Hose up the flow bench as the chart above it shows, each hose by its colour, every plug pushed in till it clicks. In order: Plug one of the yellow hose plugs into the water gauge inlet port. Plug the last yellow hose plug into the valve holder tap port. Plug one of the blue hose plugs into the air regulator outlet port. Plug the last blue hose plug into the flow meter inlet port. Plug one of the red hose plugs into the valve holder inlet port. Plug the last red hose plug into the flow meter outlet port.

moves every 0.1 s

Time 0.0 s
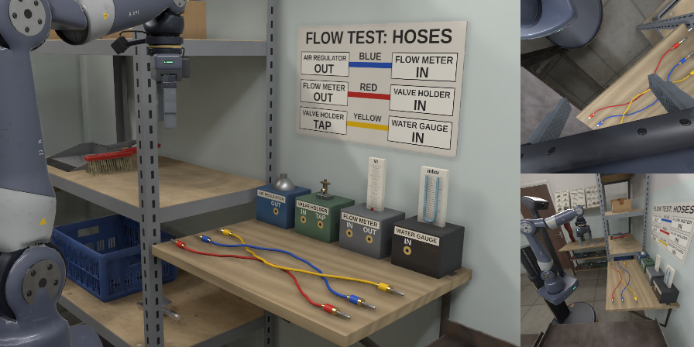C512 R456531519500600501474499596110e415486446

R500500499
B503503500
B510512500
B520523501
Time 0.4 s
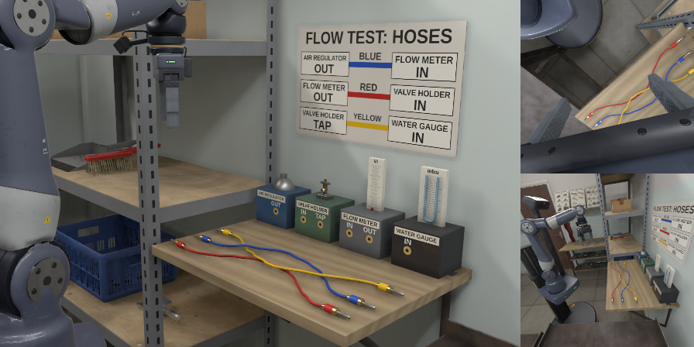C512 R458531523500600501474499596110e416486449

B529533501
B535539501
B537542501
B537541501
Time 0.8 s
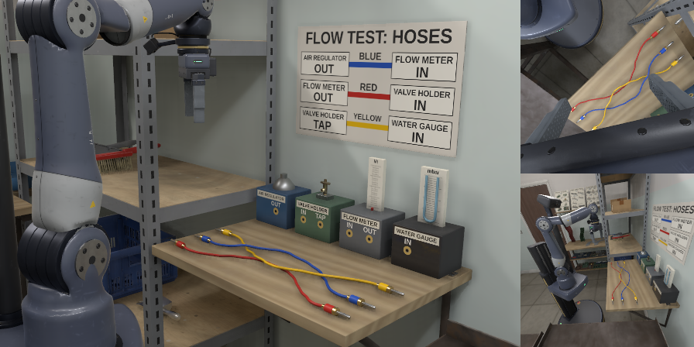C512 R468531545500600501473499596110e426486469

B532536501
B527530500
B518521500
B508509500
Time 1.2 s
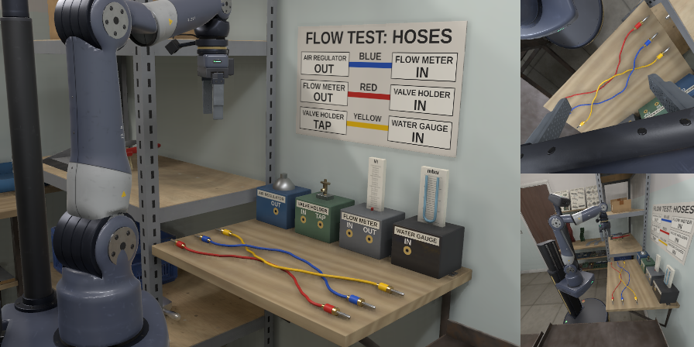C512 R475532559500600501473499596110e434486484

hold
hold
hold
hold
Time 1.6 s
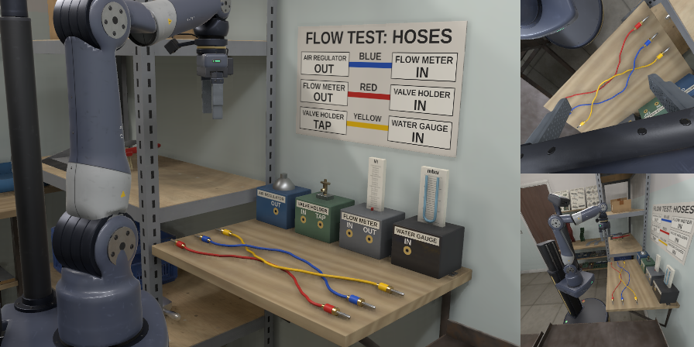C512 R475531558500600501473499596110e434486485

hold
hold
R509506496500503499460
R519514492500506499460
R530522489501510498460
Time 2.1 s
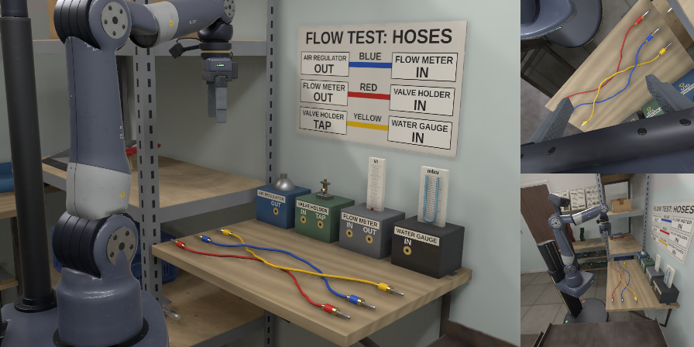C512 R479534556501600501478500597099e434486485

R537527486501513497460
R540529485500514496460
R541530485500514496460
R541529485500514496462
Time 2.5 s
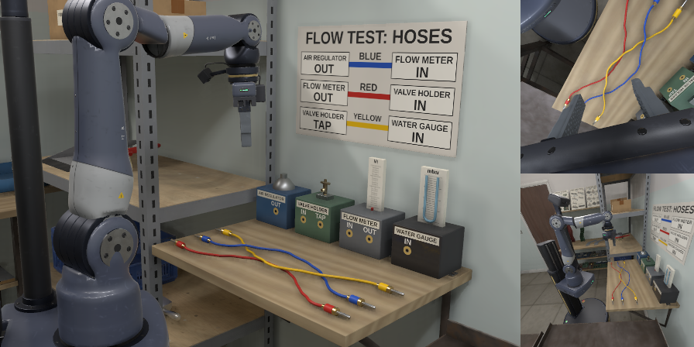C512 R496547551506600501498499600063e437486487

R542529484500514496500
R541530484500514496500
R540530485500514496500
R541530485499514496500
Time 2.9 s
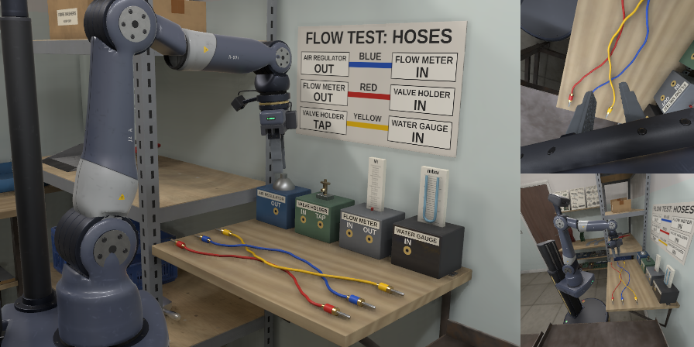C512 R514560545510599499519499598034e445487491

R541529484499514496500
R541529484499514497500
R541529484499514497500
R541530485498514496500
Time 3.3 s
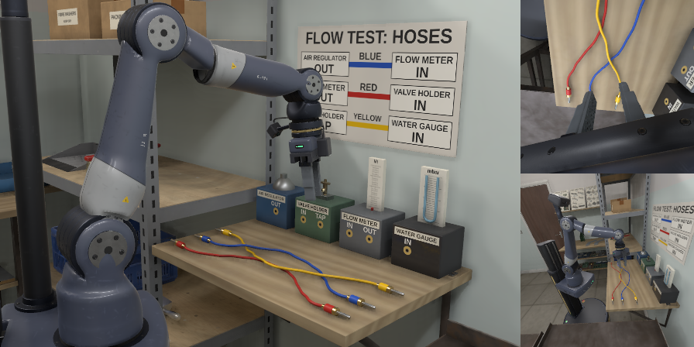C512 R532574538514599494540500592034e457491497

R541530485498514496500
R541530484498514496500
R540529484499514496500
R538532485498514497500
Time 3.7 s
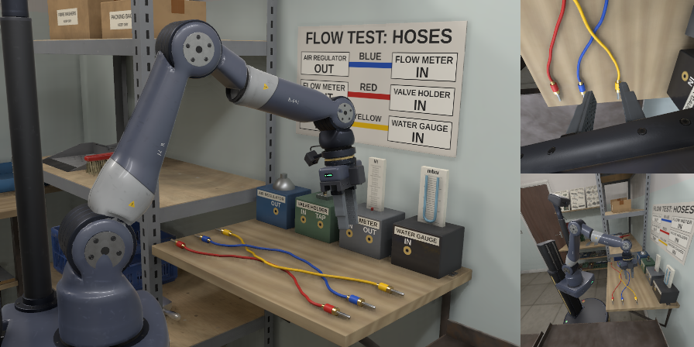C512 R550587531517598489559499581034e472498501

R534535485498514497500
R528536486498513497500
R519533489498511497500
R511527492499507498500
